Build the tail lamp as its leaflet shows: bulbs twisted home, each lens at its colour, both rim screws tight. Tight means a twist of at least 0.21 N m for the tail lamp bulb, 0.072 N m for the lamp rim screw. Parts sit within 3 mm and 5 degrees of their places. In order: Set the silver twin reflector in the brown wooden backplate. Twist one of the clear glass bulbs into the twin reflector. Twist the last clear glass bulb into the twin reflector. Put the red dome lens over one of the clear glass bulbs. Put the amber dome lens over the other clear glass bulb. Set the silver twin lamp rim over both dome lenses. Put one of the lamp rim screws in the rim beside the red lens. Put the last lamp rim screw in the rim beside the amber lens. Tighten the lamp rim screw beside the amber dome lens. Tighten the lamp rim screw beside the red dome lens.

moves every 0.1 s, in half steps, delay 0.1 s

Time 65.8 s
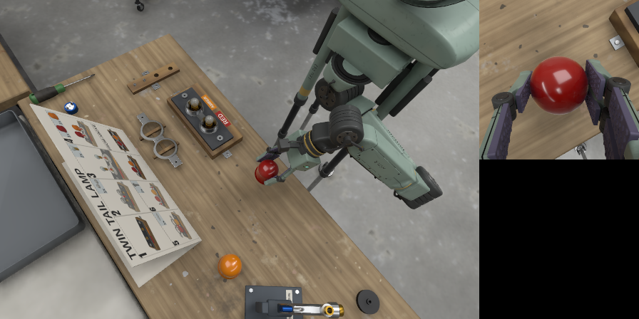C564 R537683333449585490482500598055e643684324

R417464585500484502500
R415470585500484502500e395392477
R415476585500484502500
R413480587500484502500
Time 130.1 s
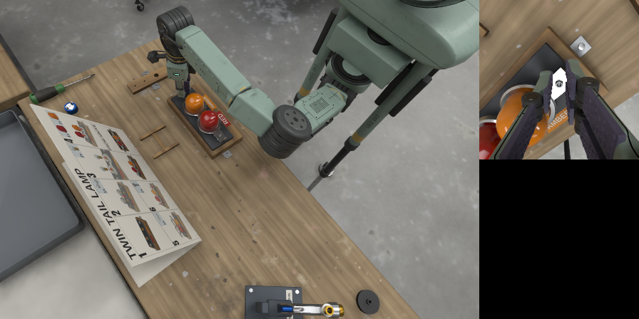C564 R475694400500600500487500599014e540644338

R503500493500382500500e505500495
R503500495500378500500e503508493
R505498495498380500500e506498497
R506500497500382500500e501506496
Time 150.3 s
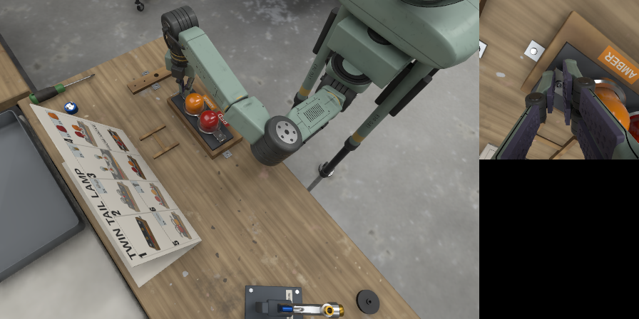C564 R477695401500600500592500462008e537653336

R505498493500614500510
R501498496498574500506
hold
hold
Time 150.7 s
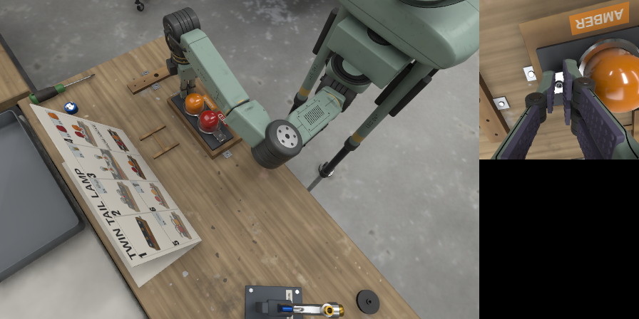C564 R478695400500600500539500408008e537655335

hold
R500498498500500500500
hold
hold
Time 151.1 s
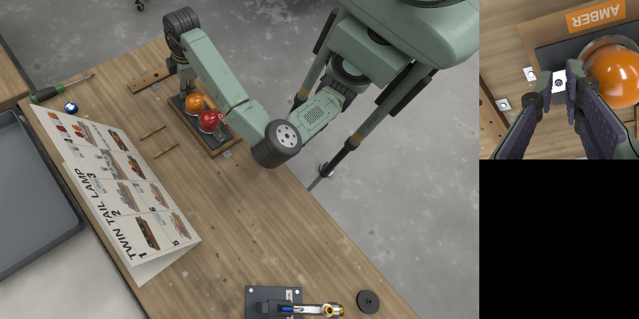C564 R478695400500600500539500408014e537655335

R500500502500492500500
R499496504500450500500
R497494505500406500500
R495496505500384500500
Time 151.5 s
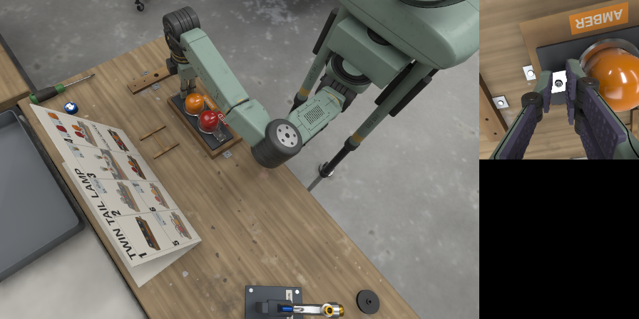C564 R478694400500600500552500415014e537653335

R494498503500378500500
R494500501500378500500
R494500501500376500500e507474507
R494500499500378500500e503488504
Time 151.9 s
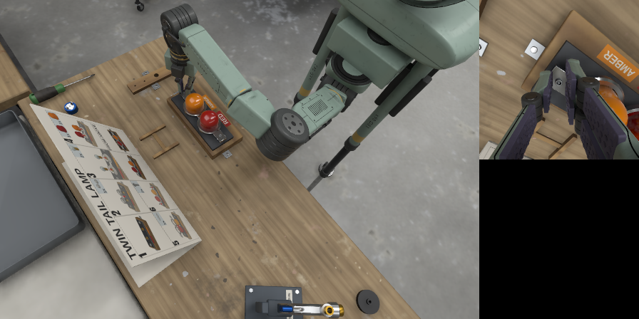C564 R477694401500600499600500495014e540644338

R494502499500378500500e498502500
R495502497500376500500e500504498
R495502495500378500500e504498497
R495500493500378502500e504500497
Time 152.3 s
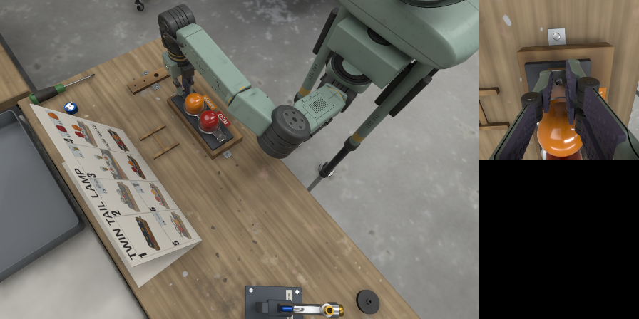C564 R476694401501600500575500566014e539645338

R497500494500380500500e504500497
R499500494500378500500e501504496
R501500494500380500500
R503500493500380500500e505500495
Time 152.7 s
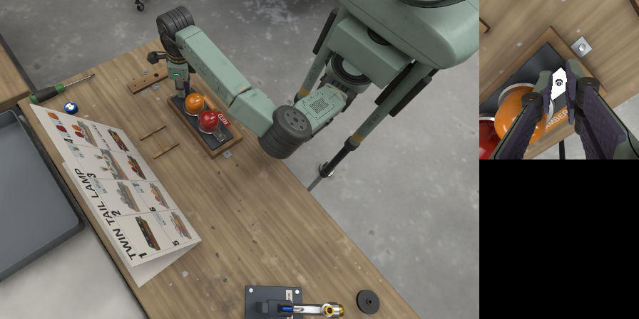C564 R475694400500600500495500600014e540644337

R503500493500384500500e506500497
R501502496500416500500
R502502498500458500500
R502500502500482500500e498504498
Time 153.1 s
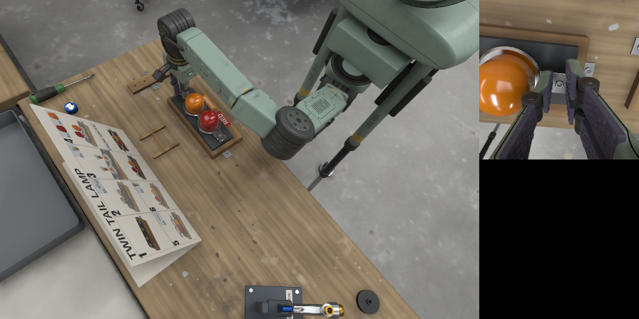C564 R475695398500600500427500568014e542643337

R502502500500492500500
R500502500500496500500e494512499
hold
hold
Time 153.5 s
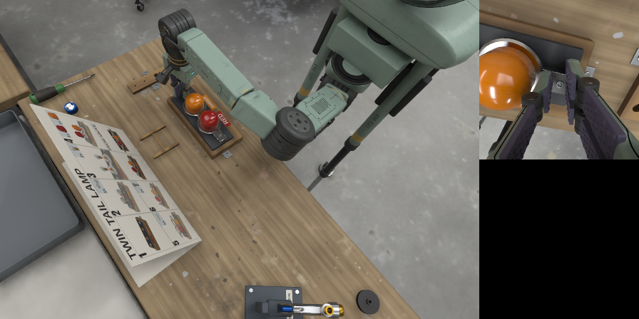C564 R476695398500600500420500561014e541644336

hold
hold
hold
R500502500
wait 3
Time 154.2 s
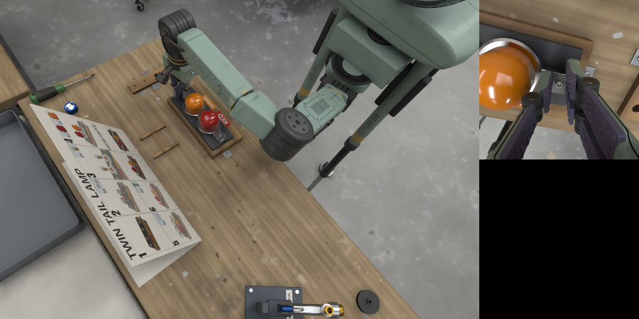C564 R476695398500600500420500561014e541645336

hold
R500500500500500500486
hold
hold
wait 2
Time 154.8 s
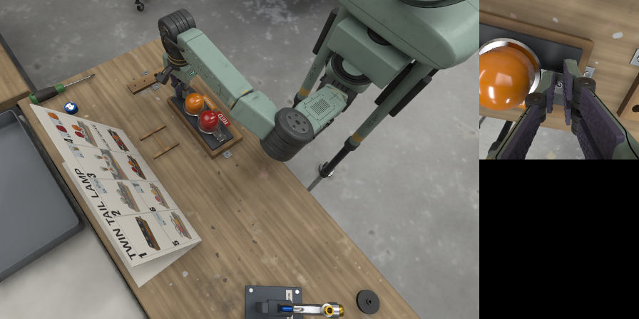C564 R476695398500600500420500561008e541645336

hold
hold
hold
R498500500500542500500
R498500502500582500500
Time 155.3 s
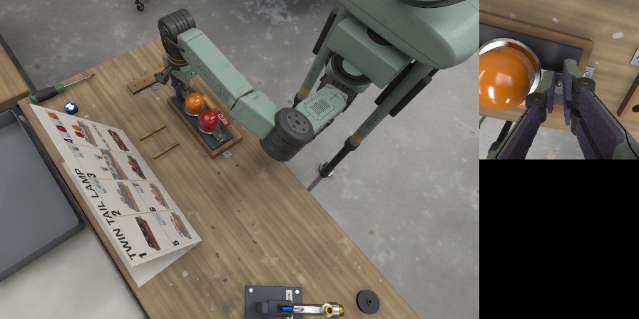C564 R476695398500600500420500561008e541645336

R499500504500600500500
R499500504500604500500
R499500504500604500500
R501500506500602500500
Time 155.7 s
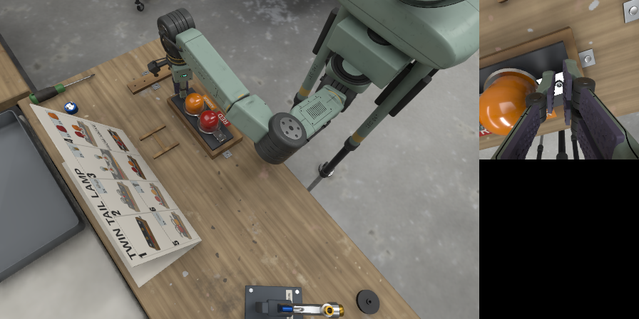C564 R475695399500600500475500597008e538650336

R501500506500600500500e494510501
R503500504500596500500e498498502
R503500504500574500500
R502500502500550500500
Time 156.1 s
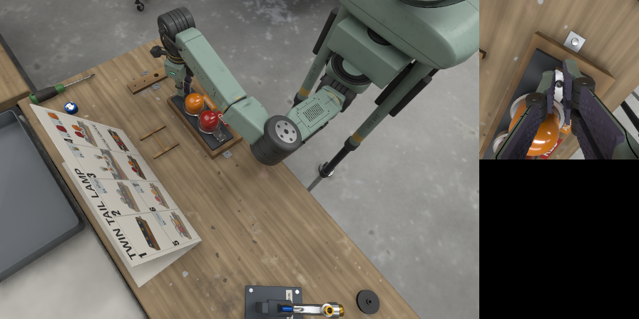C564 R475695400500600500545500589008e537653337

R502500500500538500500
R502500500500534500500
R502500500500534500500
R500500502500534500500e502490502
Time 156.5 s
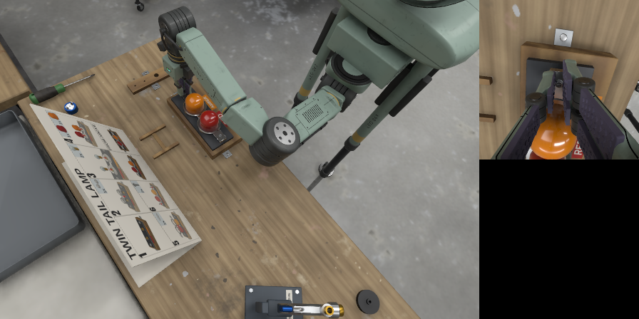C564 R476695401500600500571500570008e536654336

R500500502500534500500e507476503
R502500502500532500500
R502500500500534500500
R502500500500534500500
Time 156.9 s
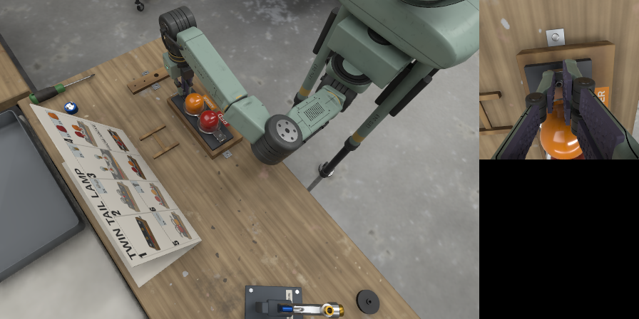C564 R476695401500600500586500551008e537652336

R502500502500534500500
R502500502500530500500
R500500502500520498500
hold
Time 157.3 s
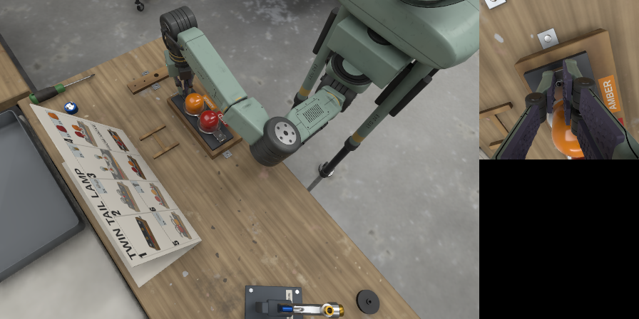C564 R476695401500600500596500529008e536654336

hold
R500498502500500502510
R500498502500500502506
hold
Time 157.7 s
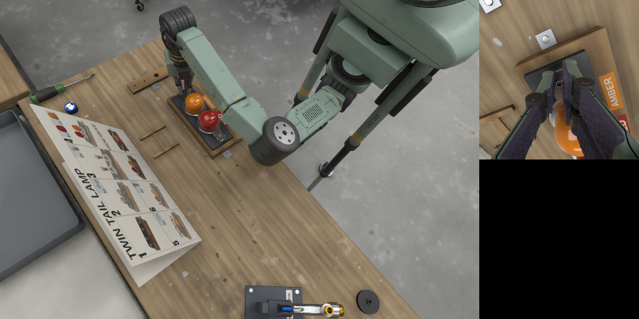C564 R476695401500600500597500525010e536654336

hold
R500502498500492500500
R498500498500452500500
R495498497500410500500
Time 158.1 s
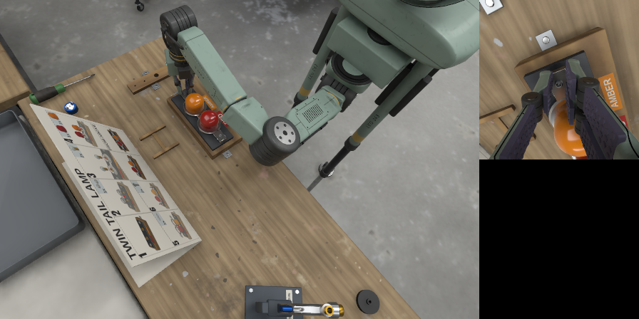C564 R476695401500600500596500527014e536654336

R495498495500386500500
R497500494502386500500
R497500494500386500500
R497500494500384500500e511474504
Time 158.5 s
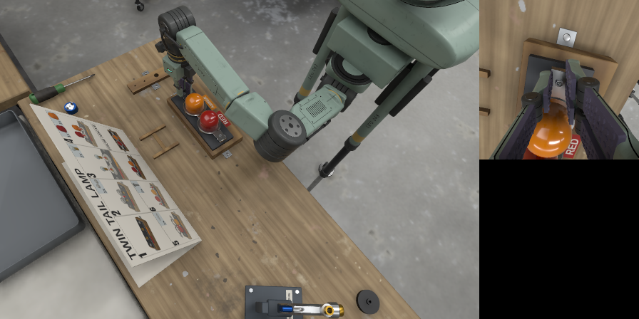C564 R475695400500600500553500585014e539648337

R499498494500384500500e506496497
R501500492500382500500
R503500493500384500500e503502495
R503500495500390500500
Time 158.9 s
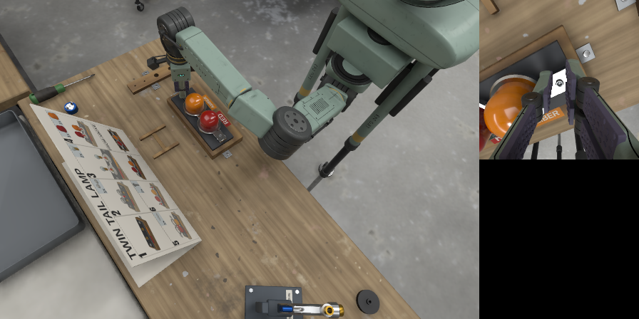C564 R475695399500600500471500596014e540644337

R502502498500422500500e506496497
R502502498500456500500
R500500500500482500500
R500500500500490500486
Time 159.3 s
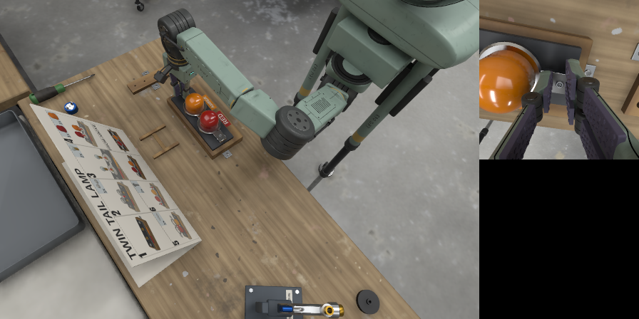C564 R476695398500600500423500564014e541643337

hold
hold
hold
hold
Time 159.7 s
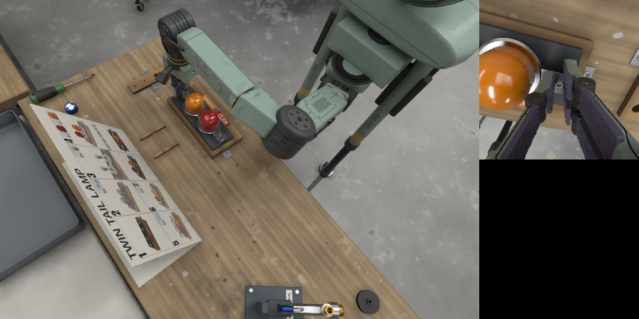C564 R476695398500600500420500560008e542643337

hold
hold
hold
R498500500500542500500
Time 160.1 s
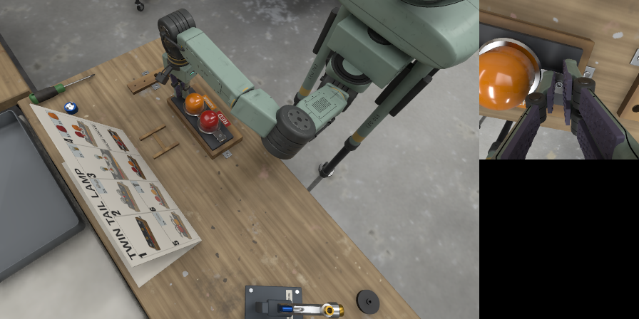C564 R476695398500600500420500561008e542643337

R498500502500582500500
R499500504500600500500
R502500498500470500500
R501500496500428500500
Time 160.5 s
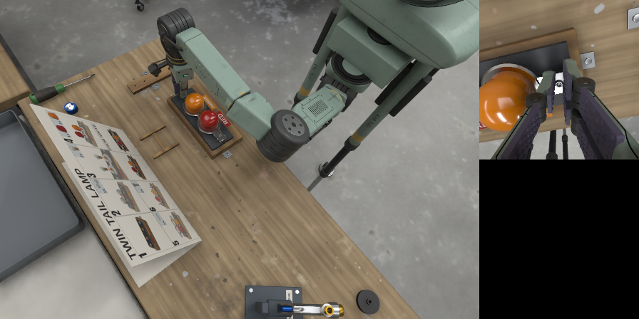C564 R475695399500600500458500591008e539647337

hold
hold
hold
R498500500498542500500
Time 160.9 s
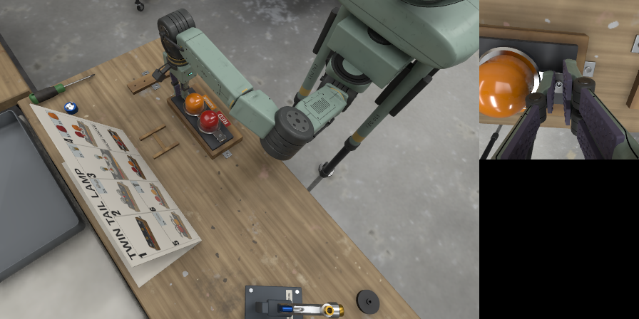C564 R476695399500600500431500573008e541644337

R496500503498582500500
R496500503500580500500
R498500502500558500510
R500500500500532500505
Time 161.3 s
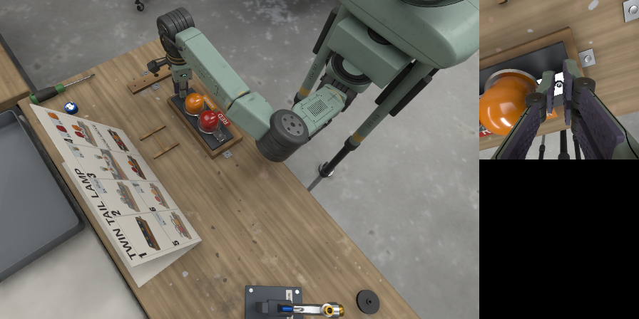C564 R475695399500600500475500597009e539648337

hold
hold
R500500502500492500500
R504498501500458500500
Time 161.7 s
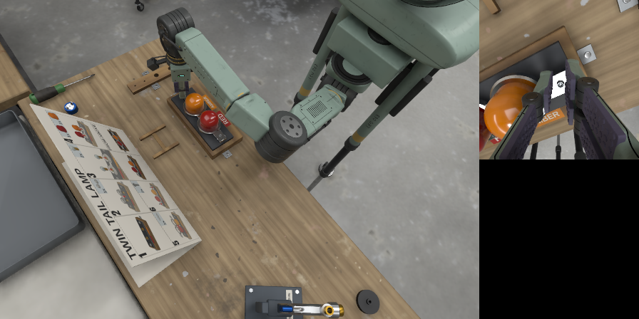C564 R475695399500600500480500598013e539648337

R510496500500422500500e512480500
R508496501500404500500
R504500499500400500500e506488501
R502500500500398500500e502498500
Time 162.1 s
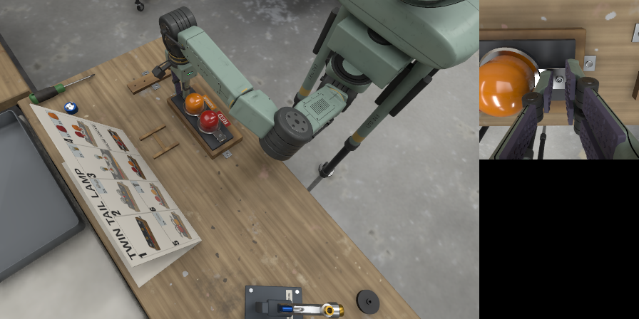C564 R476694399500600500425500566013e541644337

R502500500500400500500
R502500500500400500500e502500498
R500500500500402500500e498504498
R500504500500432500500
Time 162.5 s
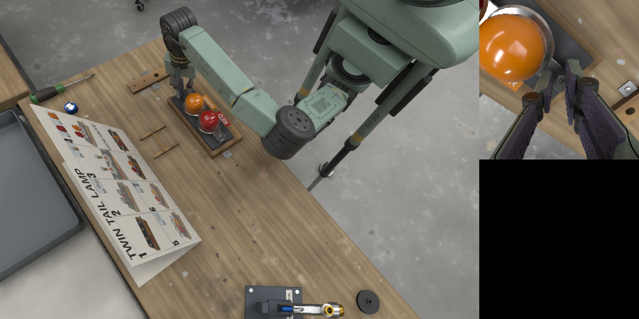C564 R477694399500600500400500508013e541643337

R500506500500462500500
R500502500500482500500
R500502500500490500487
hold
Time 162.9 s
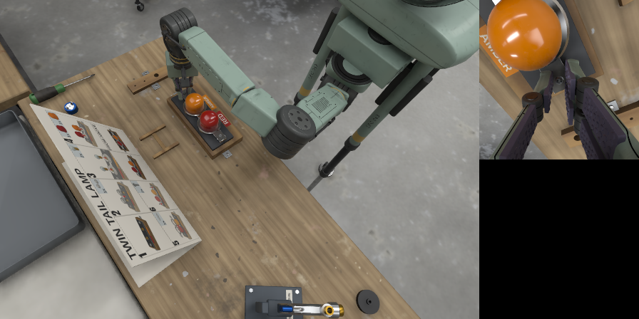C564 R477695399500600500402500480012e542643337

hold
hold
hold
hold
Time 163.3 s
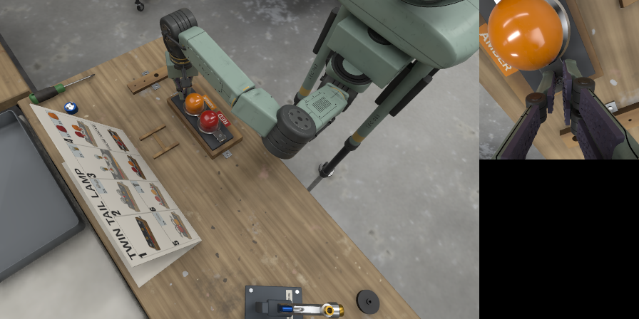C564 R477695399500600500402500479007e542642337

hold
hold
R500500498500550500500
R498500498500600500500
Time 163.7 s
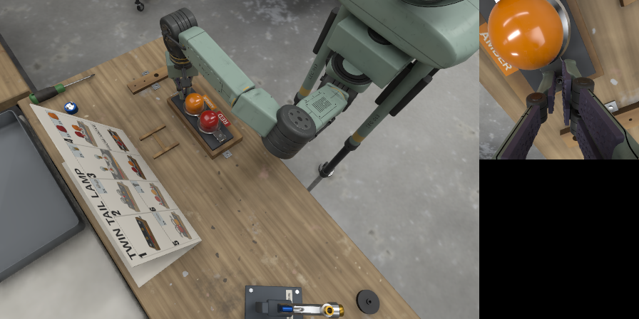C564 R477695399500600500402500483006e542643337

R497502496498622500500e483540495
R496502499498624500500
R496502499500622500500
R496502501500618502500
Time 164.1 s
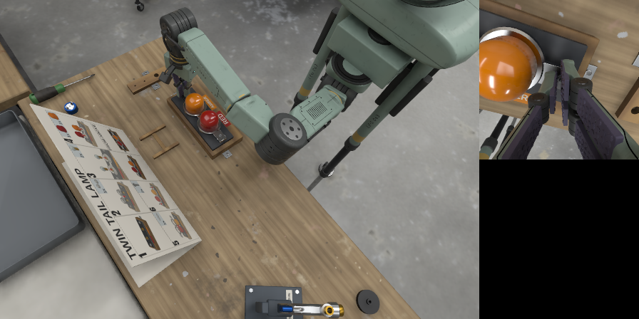C564 R477695399501600499423501564004e539650336

R498502500500586502500
R498502500500550500500
R498502500500524500500e500498500
hold
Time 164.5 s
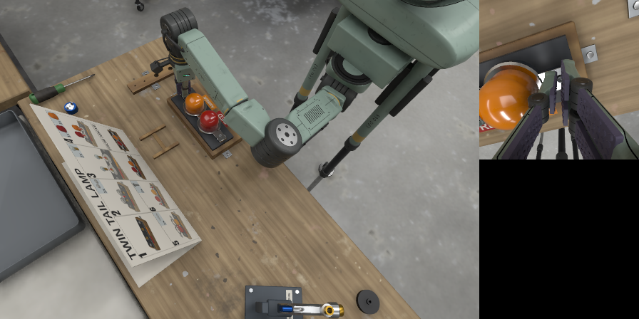C564 R477695399500600499467501594003e537654335

hold
hold
R498500502502514500510
R497498505502528502507
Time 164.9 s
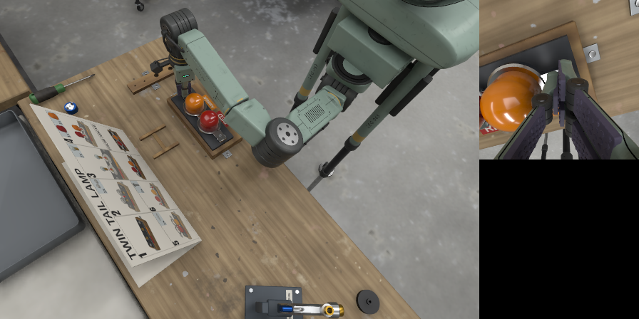C564 R477695399500600499469501595000e537653335

R497496507502534502500
R497494507502534502500e502492502
R497492507502534502500e509476503
R499488504502534502500e507480503
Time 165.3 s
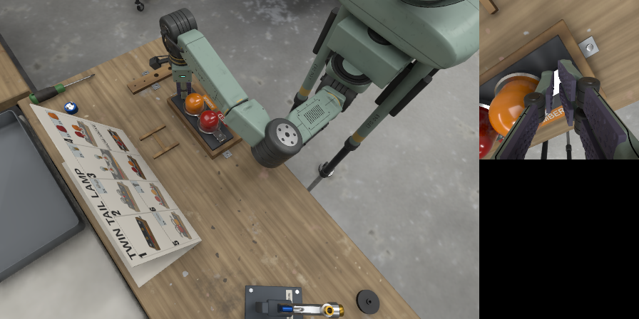C564 R477695399501600499492501600010e537654335

R499486506502530502500
R499484506502524502500
R498490502500514500500
R500498500500506500500
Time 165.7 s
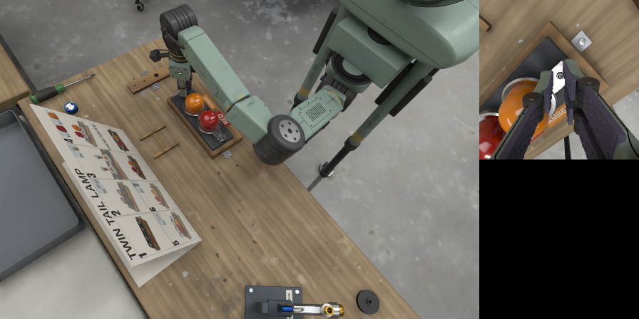C564 R477693399500600500511500599013e538651336

hold
hold
R500472500
R502446498500496500503
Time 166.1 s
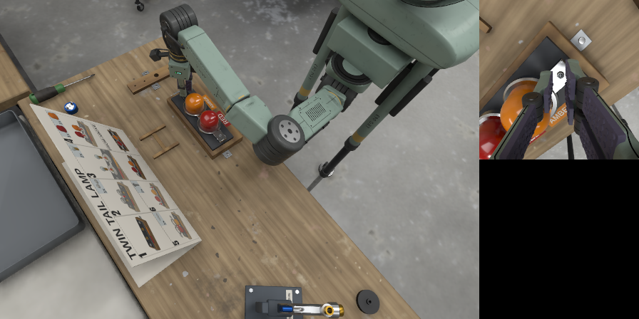C564 R477692399500600500513500599013e538651336

R517428481500480500500
R536428458500460500500
R558452434500438500500
R574482417500420498500
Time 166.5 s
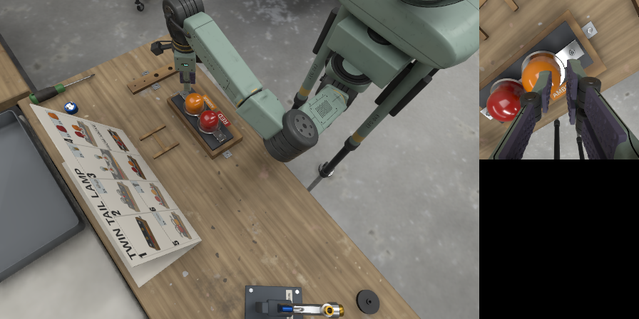C564 R484677391499600500486500599016e548642333

R580498406500412498500
R580502406502410500500e616488453
R577508412502414500500
R572520417500420498500
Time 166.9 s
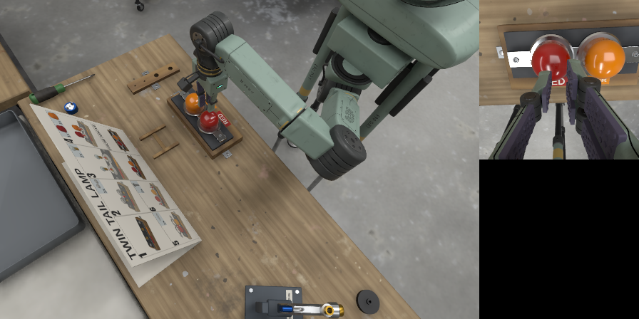C564 R500677372499600500429499570016e573639322

R548546446500448498500
R522566476500476498500
R505564493
R500546498500498498500
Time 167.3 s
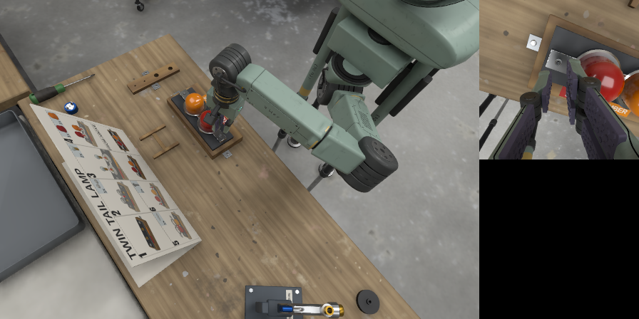C564 R507687365500600500414500551016e583641319

R500532500
R500524500
R500514500
R500504500
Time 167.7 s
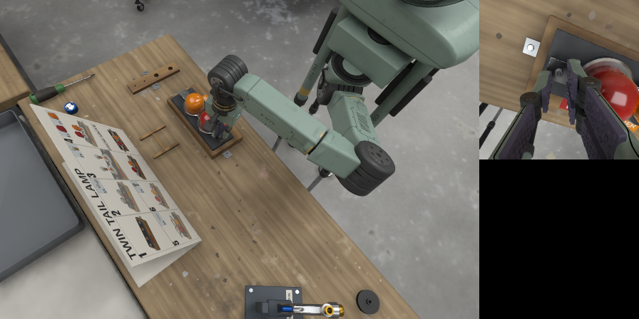C564 R507694364500600500413500550016e583644318

hold
hold
hold
R500500500500500500484
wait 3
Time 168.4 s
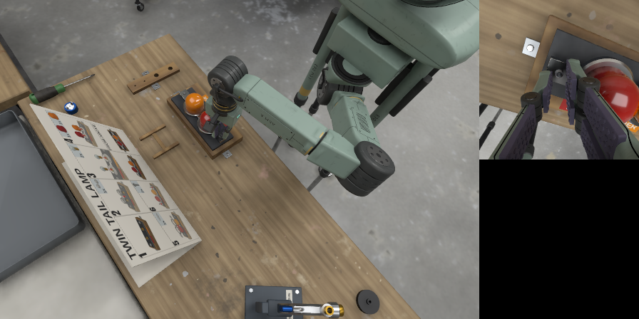C564 R507694364500600500413500550012e583644318

hold
hold
hold
hold
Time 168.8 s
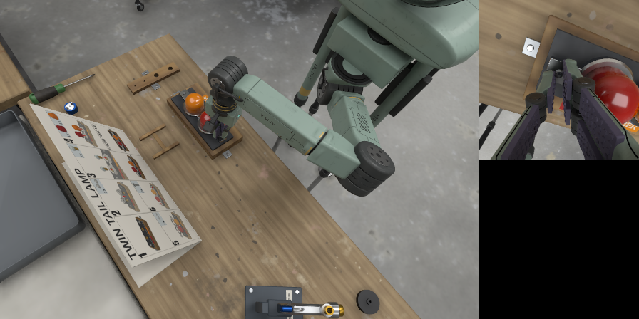C564 R507694364500600500413500550008e583644318

R502500498500550502500e494530489
R504500497500600502500
R503500495500620500500
R503500493500622500500e495526493
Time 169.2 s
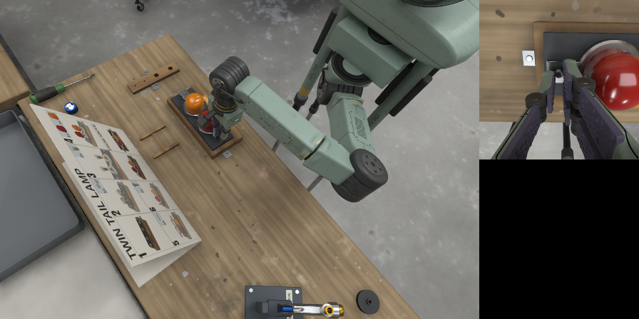C564 R507694364500600500445500583008e582649316

R501500494500624500500e504508497
R501500494500622500500e502504500
R499500492500624500500e502496502
R497500494500622500500e498504498
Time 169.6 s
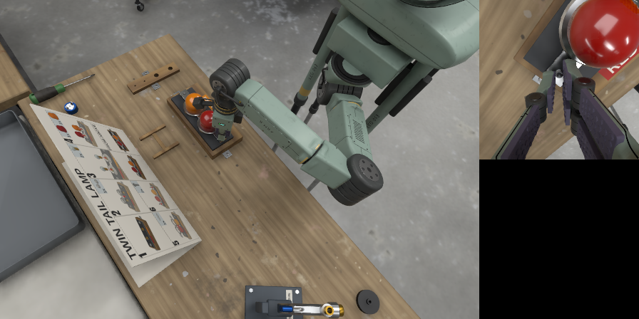C564 R507694362500600500542500591008e582653315

R495500495500622500500e498498500
R495500495500624500500e496500501
R493500497498622500500e498498500
R493500497500626500500e499488504
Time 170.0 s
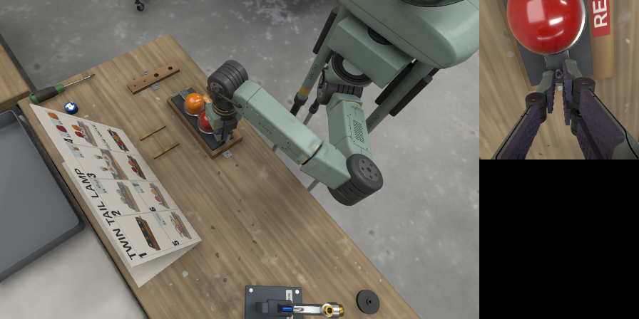C564 R506694362500600500597500525008e581653315

R494500499500624500500e496494503
R494500499500624502500e496496503
R494500501500622502500e492508499
R494500503500622500500e492500501
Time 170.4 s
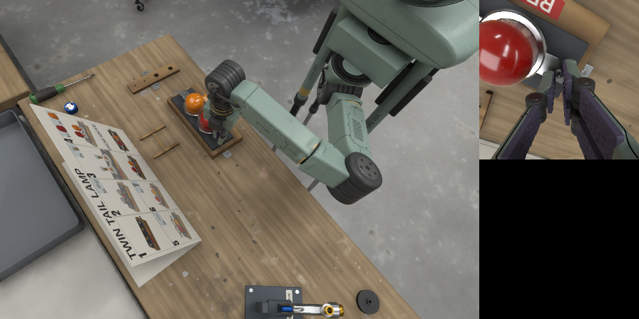C564 R505694362500600501586500448008e580652315

R495500505498624500500e494498501
R497500505500624502500e492498503
R497500507500624502500
R499500506500612500510
